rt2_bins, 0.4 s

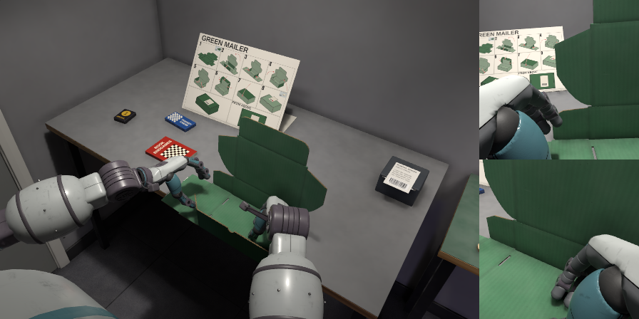R 664 -6 29, -10 41 -91, 99 17 -3, 25, tips 22 34 153, 30 81 154, 6 79 153. L 657 201 67, 39 -43 -81, -92 -26 -31, 77, tips 21 -9 153, 29 -106 155, 6 -106 155. Base. Camera 51 -365 900, 62 43 -66, 58 -82 2

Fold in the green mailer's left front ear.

0 128 128 128 128 128 128 192 128 128 128 128 128 128 127 130 129 132 109 127 129 131 149 96 128 127 128 128 128 128 128 128 128 128 128 128
